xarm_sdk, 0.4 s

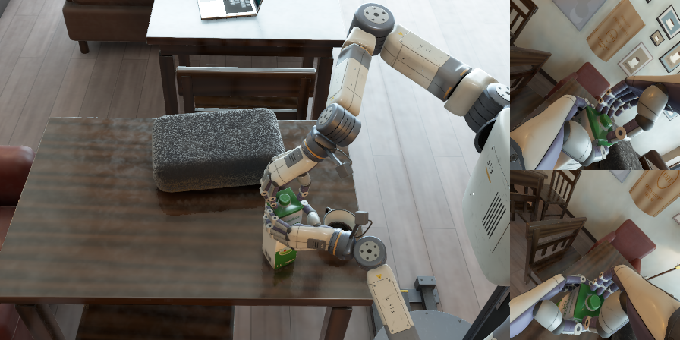R 528 -103 238, 0 0 -100, 97 23 0, 46, tips 13 12 124, 21 73 127, 4 72 125, -13 72 122, -27 74 109. L 526 -110 204, 43 -90 -9, -90 -43 -1, 60, tips 14 -13 124, 21 -88 126, 5 -88 125, -12 -88 122, -29 -88 109. Camera 625 701 1209, -2 -68 -74, -100 1 2
right.set_servo_cartesian([527.9, -103.2, 238.0, 179.8, -0.2, 103.2])
right.set_gripper_position(406)
right.move_thumb(12.6, 11.8, 123.7)
right.move_index(21.4, 73.3, 126.9)
right.move_middle(4.2, 72.0, 125.1)
right.move_ring(-12.6, 71.7, 122.0)
right.move_little(-27.3, 73.8, 108.8)
left.set_servo_cartesian([526.2, -109.9, 204.2, -176.2, -85.0, -68.2])
left.set_gripper_position(527)
left.move_thumb(14.3, -13.2, 124.2)
left.move_index(21.5, -87.6, 125.7)
left.move_middle(4.7, -87.8, 125.2)
left.move_ring(-11.8, -87.8, 121.6)
left.move_little(-28.6, -87.8, 108.6)

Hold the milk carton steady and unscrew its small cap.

right.set_servo_cartesian([529.4, -109.9, 241.4, 180.3, -0.2, 87.7])
right.set_gripper_position(320)
right.move_thumb(14.6, 20.8, 123.7)
right.move_index(21.0, 73.1, 125.9)
right.move_middle(4.5, 71.6, 125.3)
right.move_ring(-12.6, 71.9, 122.0)
right.move_little(-27.0, 74.0, 108.7)
left.set_servo_cartesian([525.2, -110.2, 204.6, -180.7, -85.1, -63.8])
left.set_gripper_position(399)
left.move_thumb(18.0, -42.8, 118.3)
left.move_index(20.5, -73.5, 125.7)
left.move_middle(5.2, -78.0, 124.1)
left.move_ring(-11.8, -81.7, 121.1)
left.move_little(-28.4, -85.5, 109.5)
